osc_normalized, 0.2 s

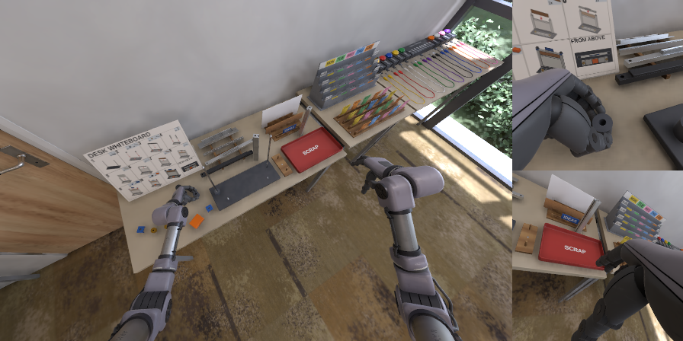R 500 -400 293, 0 0 -100, 100 0 0, 96, tips 15 -12 123, 26 105 124, 5 106 125, -16 106 122, -40 102 103. L 525 327 23, 27 -47 -84, -87 -49 0, 26, tips 15 -23 124, 22 -65 126, 5 -63 126, -11 -40 66, -27 -38 60. Base. Head 0 63. Camera 223 0 891, 45 0 -89, 0 -100 0

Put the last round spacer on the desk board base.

[0.000, 0.000, 0.000, 0.000, 0.000, 0.000, -1.00, 0.000, 0.000, 0.000, 0.000, 0.000, 0.000, 0.000, 0.000, 0.000, 0.000, 0.000, 0.000, 0.000, 0.000, 0.000, 0.000, 0.000, 0.000, 0.000, 0.000, 0.000, 0.83, 0.012, -0.140, -0.036, -0.007, 0.059, -0.025, 0.000, 0.053, -0.023, 0.001, 0.000, -0.019, 0.001, 0.001, -0.016, 0.000, 0.000, 0.000, 0.000, 0.000]
